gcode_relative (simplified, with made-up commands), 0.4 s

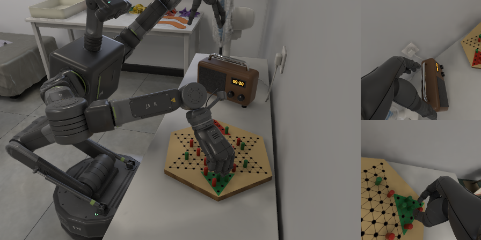R 672 -331 67, 0 0 -100, 84 -54 0, 8, tips 15 30 124, 16 63 125, 7 43 69, -10 41 61, -22 39 56. L 512 138 330, 0 0 -100, -100 0 0, 96, tips 15 12 123, 21 -106 124, 4 -106 125, -13 -107 122, -28 -104 102. Base. Camera 734 -895 625, -24 78 -57, 96 29 0

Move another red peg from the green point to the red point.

T1 G91 G1 X-5.1 Y-16.5 Z1.5 A0.0 B0.0 C0.0 S7.4
T1 M100 (middle) -0.9 1.9 3.2
T1 M100 (ring) 0.2 -1.6 4.2
T1 M100 (little) 0.1 0.6 1.3
